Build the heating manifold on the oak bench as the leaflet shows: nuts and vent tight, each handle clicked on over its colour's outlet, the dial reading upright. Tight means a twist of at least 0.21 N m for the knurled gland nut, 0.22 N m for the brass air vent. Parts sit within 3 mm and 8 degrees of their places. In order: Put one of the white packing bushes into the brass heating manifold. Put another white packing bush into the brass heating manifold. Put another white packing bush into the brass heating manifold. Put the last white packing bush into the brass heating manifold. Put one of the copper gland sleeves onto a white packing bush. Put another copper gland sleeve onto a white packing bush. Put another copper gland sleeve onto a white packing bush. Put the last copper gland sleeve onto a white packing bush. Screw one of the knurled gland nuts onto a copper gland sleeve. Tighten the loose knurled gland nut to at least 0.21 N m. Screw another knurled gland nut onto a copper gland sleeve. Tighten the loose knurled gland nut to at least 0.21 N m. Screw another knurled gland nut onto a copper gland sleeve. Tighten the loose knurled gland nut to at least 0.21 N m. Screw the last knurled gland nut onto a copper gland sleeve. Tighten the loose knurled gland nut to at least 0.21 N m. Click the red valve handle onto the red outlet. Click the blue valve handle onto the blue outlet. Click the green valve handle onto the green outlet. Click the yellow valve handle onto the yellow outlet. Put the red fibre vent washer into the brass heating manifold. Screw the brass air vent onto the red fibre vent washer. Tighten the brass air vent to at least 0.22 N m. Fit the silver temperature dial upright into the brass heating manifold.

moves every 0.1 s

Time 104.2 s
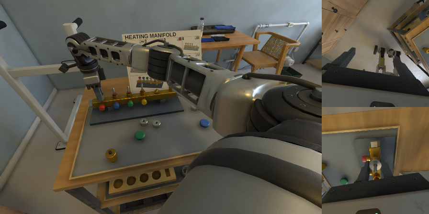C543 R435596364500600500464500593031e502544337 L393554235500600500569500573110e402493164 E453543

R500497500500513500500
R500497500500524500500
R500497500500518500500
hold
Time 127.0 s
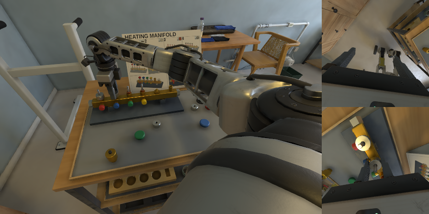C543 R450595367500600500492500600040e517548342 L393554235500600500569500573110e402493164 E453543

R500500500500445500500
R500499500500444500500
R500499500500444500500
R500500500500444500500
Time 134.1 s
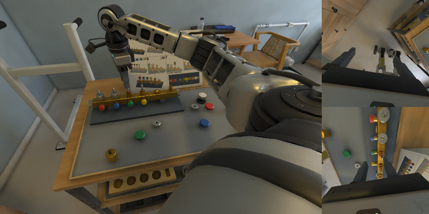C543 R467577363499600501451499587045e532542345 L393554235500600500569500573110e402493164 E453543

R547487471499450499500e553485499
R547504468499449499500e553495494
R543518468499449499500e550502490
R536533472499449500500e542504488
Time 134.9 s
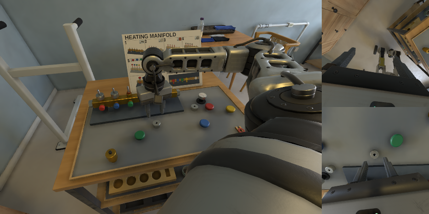C543 R494602343500600500411500454045e566542339 L393554235500600500569500573110e402493164 E453543

R503531498500466500500
R501515499500480500500
R500504500
R499500500
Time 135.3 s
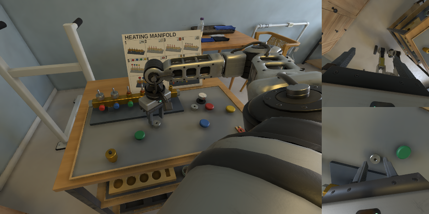C543 R495608343500600500425500433045e566544339 L393554235500600500569500573110e402493164 E453543

hold
R500501500
R501506500
R501512500
R500517500
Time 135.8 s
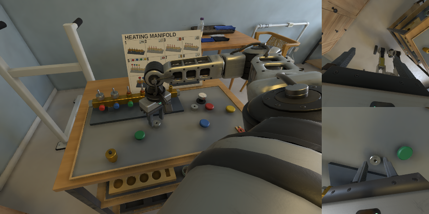C543 R495611343500600500425500434045e566545339 L393554235500600500569500573110e402493164 E453543

R500518500
R500512500
hold
hold
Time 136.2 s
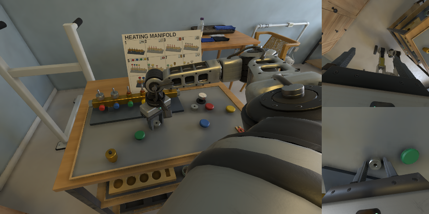C543 R495616343500600500425500434045e565546338 L393554235500600500569500573110e402493164 E453543

R500500500500500500482
hold
hold
hold
R500501500500500500493
R500501500500500500504
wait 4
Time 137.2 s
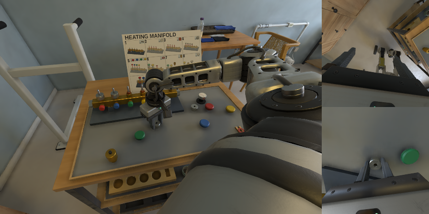C543 R495616343500600500425500434032e565547339 L393554235500600500569500573110e402493164 E453543

R500494500500481500500
R499486501500462500500
R498481502500454501500
R497479502500451500500
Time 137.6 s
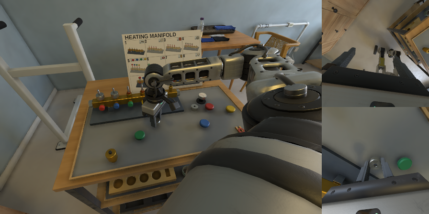C543 R494611343500600500463500407032e566545339 L393554235500600500569500573110e402493164 E453543

R493474507500449500500
R488471511500448500500
R484471513500448500500
R482473515500449500500
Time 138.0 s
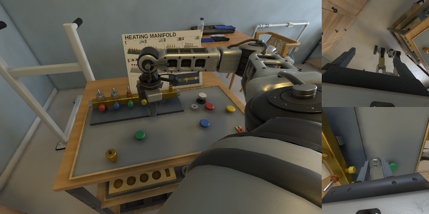C543 R490599348500600500540500408032e561543341 L393554235500600500569500573110e402493164 E453543

R481475517500449500500e478493508
R480477518500449500500
R478479519500448500500
R477480520500448500500
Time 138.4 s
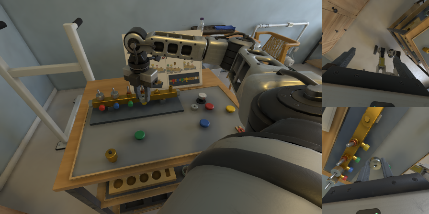C543 R481589356500600499593500463032e551541344 L393554235500600500569500573110e402493164 E453543

R477482521501449500500
R476484521501449501500
R475486522500448500500
R476489522500449500500
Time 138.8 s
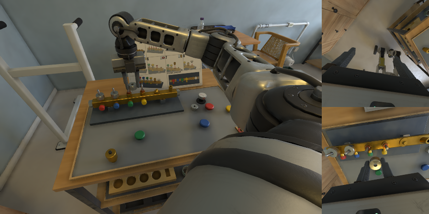C543 R470581365500600499592500540032e538539346 L393554235500600500569500573110e402493164 E453543

R482496517501456500500
R488502511501465501500
R494503505501480501500
hold
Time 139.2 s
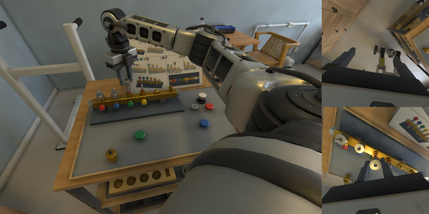C543 R464581370500600500560500580032e531538346 L393554235500600500569500573110e402493164 E453543

hold
hold
R500504500500499500500
R500507500500497500500
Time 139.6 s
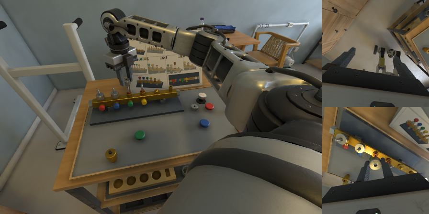C543 R464581370500600500559500581032e531538346 L393554235500600500569500573110e402493164 E453543

R500509500500497500500
R501510500500497500500
R501514500500497499500
R500518500500497500500
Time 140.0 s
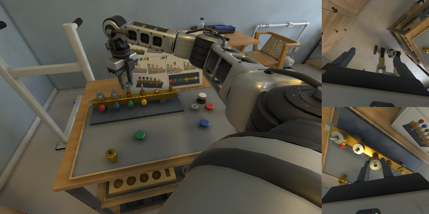C543 R464586370500600500555500583032e531540346 L393554235500600500569500573110e402493164 E453543

R499521500500497500500
R500519500500497500500
R500512500500498500500
R500505500500498500500
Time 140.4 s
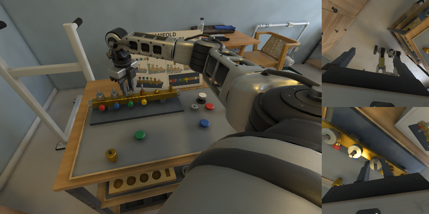C543 R464594370500600500552500586032e532543345 L393554235500600500569500573110e402493164 E453543

hold
R500501500500499500500
hold
hold
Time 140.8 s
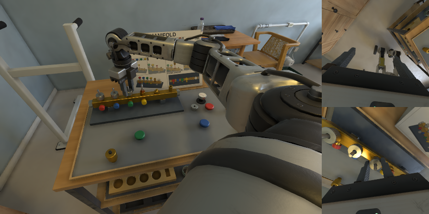C543 R464594370500600500550500586032e532543345 L393554235500600500569500573110e402493164 E453543

R500501500500525500500
R500501500500550500500
R500501500500558500500
R500501500500558500500
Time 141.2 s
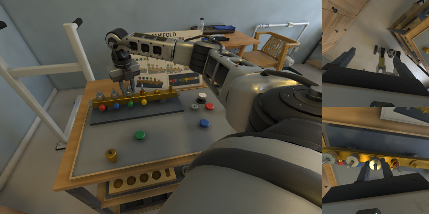C543 R464594370500600500590500543032e532543345 L393554235500600500569500573110e402493164 E453543

R500501500500558500500
R500501500500559500500
R500501500500559500500
R500501500500558500500
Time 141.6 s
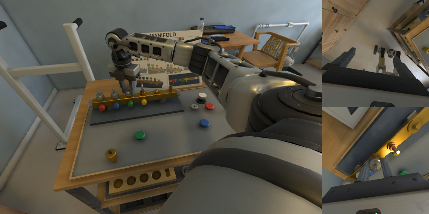C543 R464594370500600500590500457032e531545345 L393554235500600500569500573110e402493164 E453543

R500501500500558500500
R500501500500559500500
R500501500500559500500
R500501500500558500500e501500500
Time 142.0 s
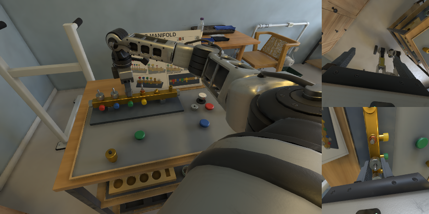C543 R464594370500600500523500403032e531546345 L393554235500600500569500573110e402493164 E453543

R500501500500558500500
R500501500500559500500
R500501500500559500500
R500501500500559500500
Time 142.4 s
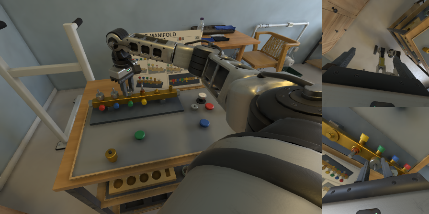C543 R464594370500600500438500421032e531546345 L393554235500600500569500573110e402493164 E453543

R500501500500559500500
R500501500500558500500
R500501500500558500500
R500501500500559500500
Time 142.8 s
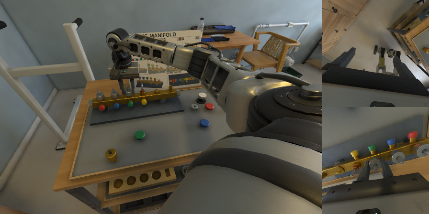C543 R464594370500600500400500499032e531548344 L393554235500600500569500573110e402493164 E453543

R500501500500559500500
R500501500500558500500
R500501500500558500500
R500501500500559500500
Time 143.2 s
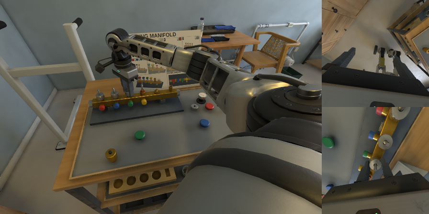C543 R464594370500600500436500577032e531550344 L393554235500600500569500573110e402493164 E453543

R500501500500559500500
R500501500500555500500
R500501500500534500500
hold
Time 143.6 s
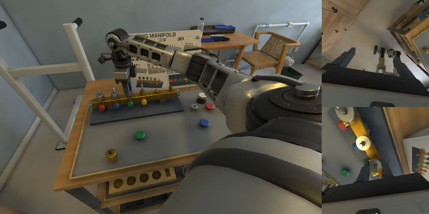C543 R464594370500600500505500600032e530551343 L393554235500600500569500573110e402493164 E453543

hold
hold
R500501500500476500510
R500502500500451500509
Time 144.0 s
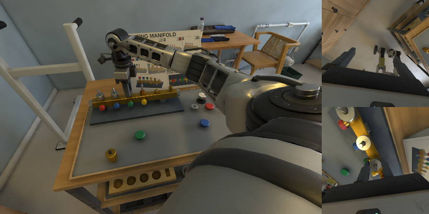C543 R464594370500600500492500600037e530551344 L393554235500600500569500573110e402493164 E453543

R500502500500442500500
R500500500500441500500
R500499500500442500500
R500499501500442500500
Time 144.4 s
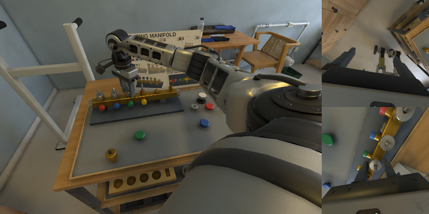C543 R464595370500600500417500556041e531549344 L393554235500600500569500573110e402493164 E453543

R500499501500442500500
R500500500500442500500
R500500500500442500500
R500500500500442500500
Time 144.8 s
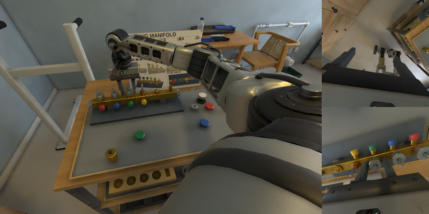C543 R464595370500600500404500471041e531548344 L393554235500600500569500573110e402493164 E453543

R500500500500442500500
R500500500500442500500
R500500500500442500500
R500500500500442500500
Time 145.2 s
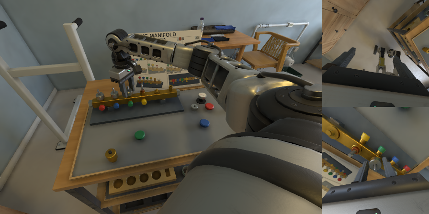C543 R464595370500600500462500408041e531546345 L393554235500600500569500573110e402493164 E453543

R500500500500441500500
R500500500499441500500
R500500500499442500500
R500500500500442500500
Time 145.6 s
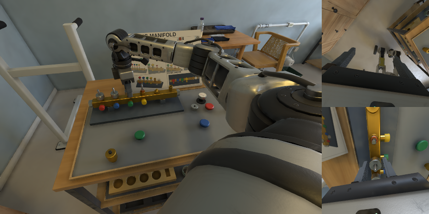C543 R464595370500600500548500412041e531545345 L393554235500600500569500573110e402493164 E453543

R500500500500442500500
R500500500500442500500
R500500500500442500500
R500500500500442500500
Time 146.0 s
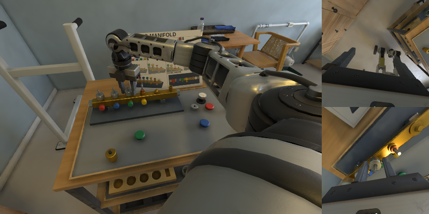C543 R464595370500600500598500482041e532544345 L393554235500600500569500573110e402493164 E453543

R500500500500442500500
R500500500500450500486
R500500500500491500500
R500500500500535500500
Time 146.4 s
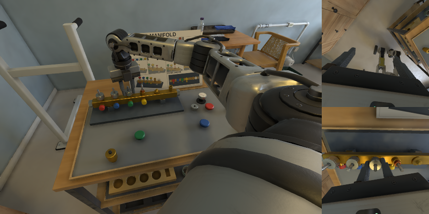C543 R464595370500600500592500538031e532543345 L393554235500600500569500573110e402493164 E453543

R500500500500555500500
R500500500500559500500
R500500500500559500493
R500500500500559500504
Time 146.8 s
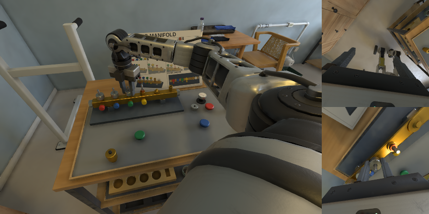C543 R464595370500600500589500454032e532545345 L393554235500600500569500573110e402493164 E453543

R500500500500559500500
R500500500500559500500
R500500500500559500500
R500500500500558500500
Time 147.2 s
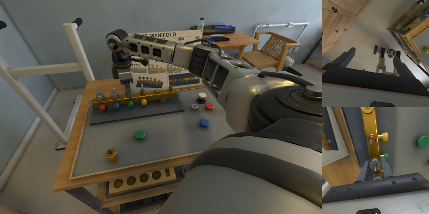C543 R464595370500600500519500402032e531546345 L393554235500600500569500573110e402493164 E453543

R500500500500558500500
R500500500500559500500
R500500500500559500500
R500500500500559500500
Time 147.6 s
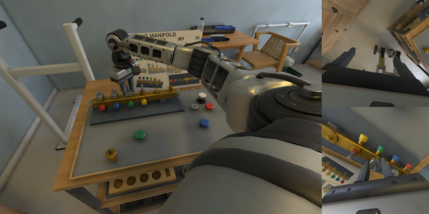C543 R464595370500600500436500423032e531547344 L393554235500600500569500573110e402493164 E453543

R500500500500559500500
R500500500500558500500
R500500500500558500500
R500500500500559500500e500500500
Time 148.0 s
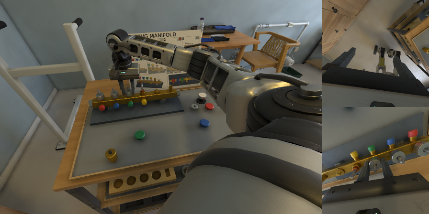C543 R464595370500600500400500502032e531549344 L393554235500600500569500573110e402493164 E453543

R500500500500559500500
R500500500500559500500
R500500500500559500500
R500500500500558500500
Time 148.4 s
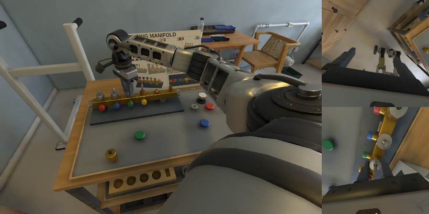C543 R464595370500600500440500580032e531550344 L393554235500600500569500573110e402493164 E453543

R500500500500558500500
R500500500500555500500
R500500500500534500500
hold
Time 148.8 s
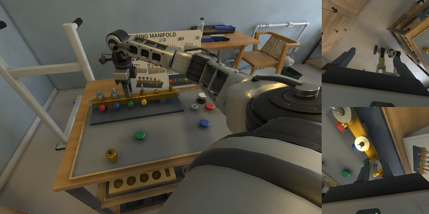C543 R464595370500600500508500600032e530552343 L393554235500600500569500573110e402493164 E453543

R500500500500502500500
hold
hold
R500500500500475500510
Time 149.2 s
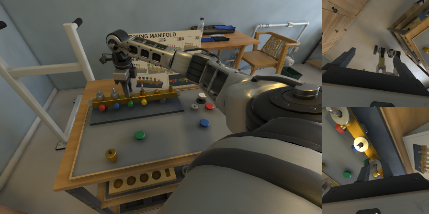C543 R464595370500600500510500599032e530552343 L393554235500600500569500573110e402493164 E453543

R500500500500450500509
R500500500500442500500
R500500500500441500500
R500500500500441500500
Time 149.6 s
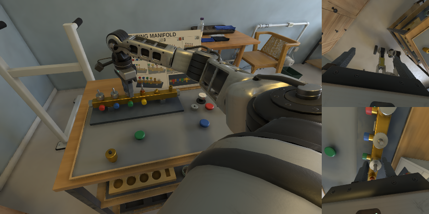C543 R464595370500600500434500575041e531550344 L393554235500600500569500573110e402493164 E453543

R500500500500442500500
R500500500500442500500
R500500500500441500500
R500500500500441500500
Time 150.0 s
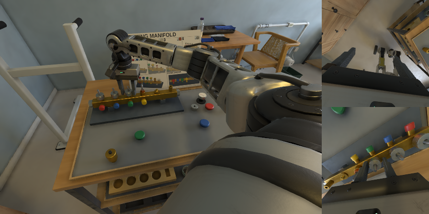C543 R464595370500600500400500495041e531548344 L393554235500600500569500573110e402493164 E453543

R500500500500442500500
R500500500500442500500
R500500500500441500500
R500499500500441501500
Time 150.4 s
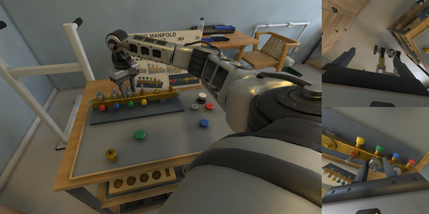C543 R464595370500600500441500419041e531547345 L393554235500600500569500573110e402493164 E453543

R500500500500442501500
R500500500500442500500
R500500500500441500500
R500500500500441500500
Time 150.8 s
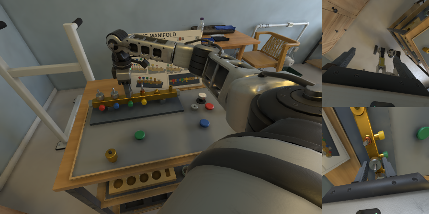C543 R464595370500600500526500404041e532545345 L393554235500600500569500573110e402493164 E453543

R500500501500442500500
R500500500500442500500
R500500500500441500500
R500500500500441500500
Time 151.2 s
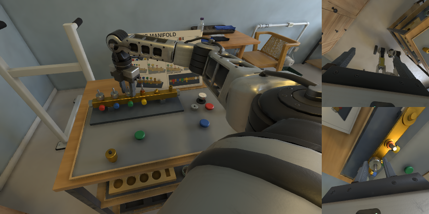C543 R464595370500600500592500460041e532544345 L393554235500600500569500573110e402493164 E453543

R500500500500441500500
R500500500500441500500
R500500500500450500486
R500500500500492500500
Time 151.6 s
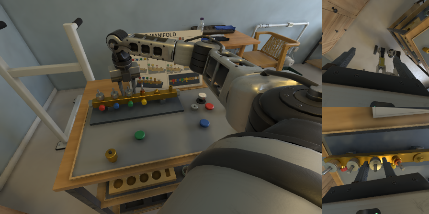C543 R464595370500600500591500543031e532543345 L393554235500600500569500573110e402493164 E453543

R500500500500535500500
R500500500500555500500
R500500500500559500494
R500500500500559500500
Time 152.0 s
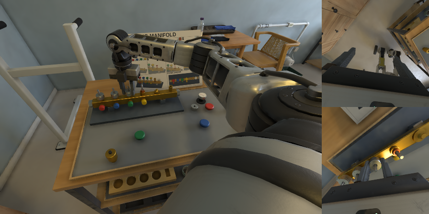C543 R464595370500600500597500475031e532544345 L393554235500600500569500573110e402493164 E453543

R500500500500558500500
R500500500500558500500
R500500500500559500500
R500500500500559500500
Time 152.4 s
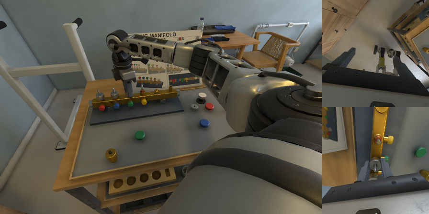C543 R464595370500600500541500409031e532546345 L393554235500600500569500573110e402493164 E453543

R500500500500558500500
R500500500500558500500
R500500500500559500500
R500500500500559500500
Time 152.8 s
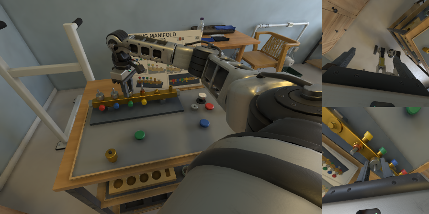C543 R464595370500600500455500411031e531547344 L393554235500600500569500573110e402493164 E453543

R500500500500559500500
R500500500500558500500
R500500500500558500500
R500500500500559500500
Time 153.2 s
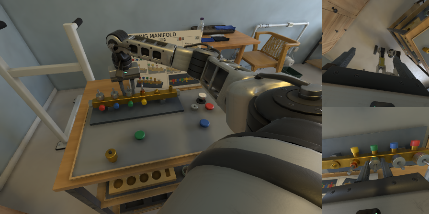C543 R464595370500600500402500479031e531549344 L393554235500600500569500573110e402493164 E453543

R500500500500559500500
R500500500500558500500e500500500
R500500500500558500500
R500500500500559500500
